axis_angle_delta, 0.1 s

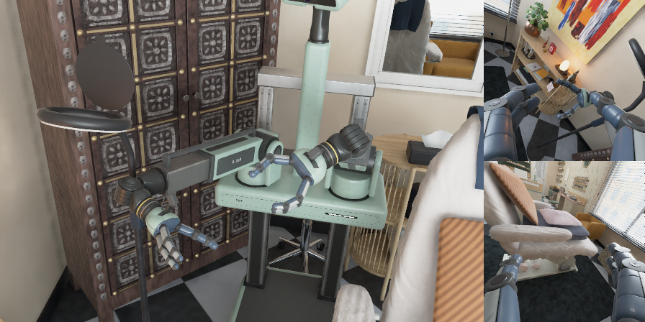R 666 -204 1092, 42 86 -29, 89 -33 32, 126, tips 0 -75 146, 12 74 147, -12 74 147. L 611 -52 1256, 59 -73 -34, -54 -67 51, 77, tips 0 49 145, 12 -46 146, -12 -46 146. Camera 1454 57 1772, -87 -17 -47, -21 98 3

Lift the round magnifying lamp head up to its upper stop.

left position: -0.8 -6.3 3.1; rotation: -0.92 0.34 -0.17 9.1; gripper: 6.3; thumb: 0.0 -0.8 0.0; index: 0.0 0.6 0.0; middle: 0.0 0.6 0.0
